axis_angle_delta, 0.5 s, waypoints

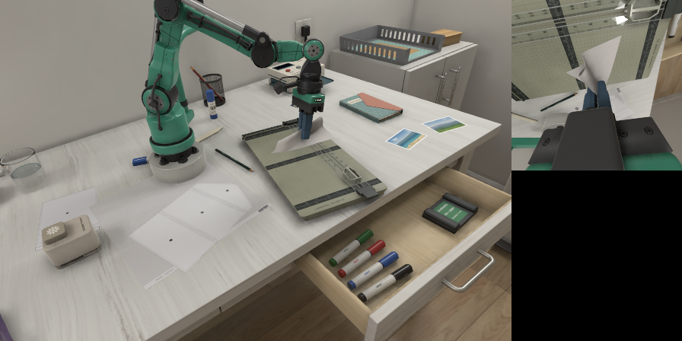R 332 0 864, -10 -17 -98, 58 -81 8, 3. Camera 392 -654 1230, -22 79 -58, 97 21 -9

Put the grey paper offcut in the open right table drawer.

position: 13.3 -15.4 -0.6; rotation: 0.07 -0.89 0.46 21.3; gripper: 0.5
